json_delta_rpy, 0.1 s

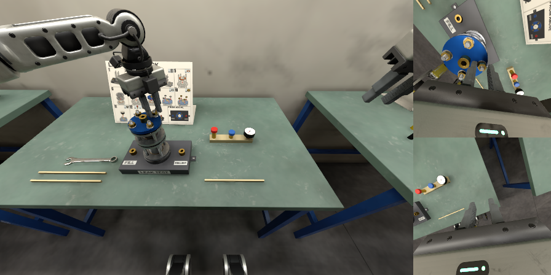R 401 -390 1125, 25 -5 -97, -20 -98 0, 29. L 490 168 1026, 0 -1 -100, 76 -65 1, 24. Base. Head 0 46. Camera 121 0 1283, 70 0 -72, 0 -100 0

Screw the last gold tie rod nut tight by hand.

{"left": {"position": {"x": -0.2, "y": -0.9, "z": -0.1}, "rotation": {"roll": 0.0, "pitch": -0.2, "yaw": 11.6}}}
